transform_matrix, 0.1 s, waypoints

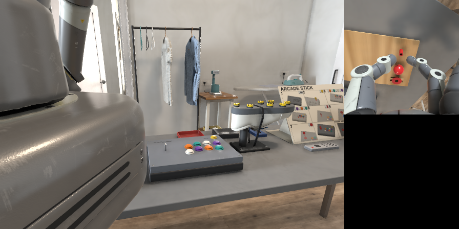R 481 425 79, 0 0 -100, 58 82 0, 22, tips 0 -24 176, 30 125 157, 0 21 178, -30 124 157. Base. Camera 10 -178 377, 89 37 -27, 38 -93 -2
matrix: -0.818 0.575 0.001 0.481 0.575 0.818 0.002 0.425 0.000 0.002 -1.000 0.079; gripper: 0.022; thumb: 0.000 -0.024 0.176; index: 0.030 0.125 0.157; middle: 0.000 0.021 0.178; ring: -0.030 0.124 0.157
base: 0.000 0.000 0.000

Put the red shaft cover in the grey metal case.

matrix: -0.818 0.575 0.001 0.482 0.575 0.818 0.004 0.424 0.002 0.004 -1.000 0.041; ring: -0.030 0.124 0.158
base: 0.001 0.000 0.000
